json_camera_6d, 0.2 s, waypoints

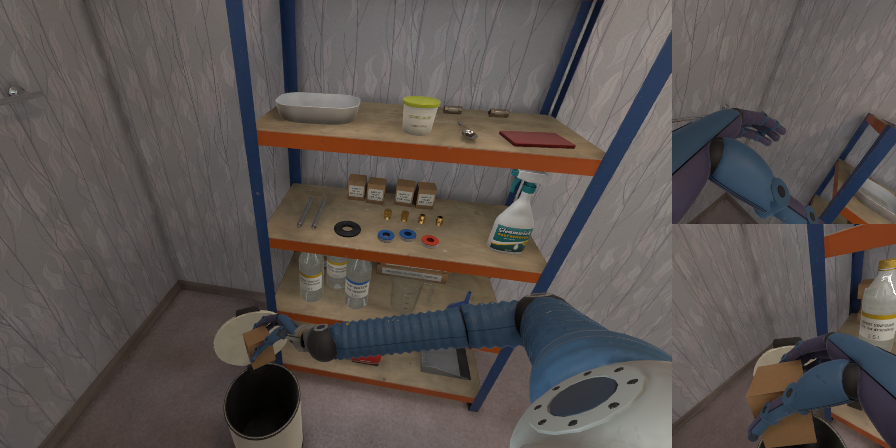R -226 336 884, -83 52 21, -15 -56 82, 64, tips 15 -4 143, 23 75 142, 6 76 142, -11 78 138. L -479 -294 400, 66 -7 75, 66 53 -53, 116, tips 15 27 139, 23 -111 142, 6 -111 142, -11 -111 137. Camera 1408, 3 -83 -56
{"right": {"position": [-0.226, 0.336, 0.884], "rotation": [-0.541, -0.645, -0.540, -0.150, -0.558, 0.816], "gripper": 0.064, "thumb": [0.015, -0.004, 0.143], "index": [0.023, 0.075, 0.142], "middle": [0.006, 0.076, 0.142], "ring": [-0.011, 0.078, 0.138]}, "left": {"position": [-0.479, -0.294, 0.400], "rotation": [0.360, -0.844, -0.398, 0.660, 0.532, -0.531], "gripper": 0.116, "thumb": [0.015, 0.027, 0.139], "index": [0.023, -0.111, 0.142], "middle": [0.006, -0.111, 0.142], "ring": [-0.011, -0.111, 0.137]}}

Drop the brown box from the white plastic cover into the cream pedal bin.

{"right": {"position": [-0.230, 0.382, 0.913], "rotation": [-0.541, -0.645, -0.539, -0.151, -0.557, 0.817], "gripper": 0.050, "thumb": [0.015, 0.002, 0.144], "index": [0.022, 0.071, 0.141], "middle": [0.006, 0.073, 0.141], "ring": [-0.011, 0.077, 0.138]}, "left": {"position": [-0.479, -0.294, 0.400], "rotation": [0.359, -0.844, -0.399, 0.660, 0.532, -0.531], "gripper": 0.116, "thumb": [0.015, 0.027, 0.139], "index": [0.023, -0.111, 0.142], "middle": [0.006, -0.111, 0.142], "ring": [-0.011, -0.111, 0.137]}}
